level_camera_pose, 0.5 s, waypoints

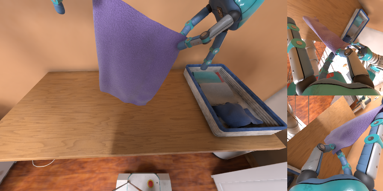R 80 87 226, -73 68 -6, -9 -1 100, 0, tips 0 -6 122, 98 0 106, 0 7 121, -98 0 106. L -76 6 234, 47 88 7, 24 -20 95, 0, tips 0 6 122, 98 0 107, 0 -7 122, -99 0 106. Base. Head 0 48. Camera 355, 0 74 67, 100 0 0
R520522306427568494491499600000t500500500i500500500m500500500r500500500 L481502309547588507524480595000t500500500i500500500m500500500r500500500 B500500500 E500500

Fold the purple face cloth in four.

R525517303449586498496500600000t500508495i502500498m500492495 L482509304557582502508492599000t500495497m500509495
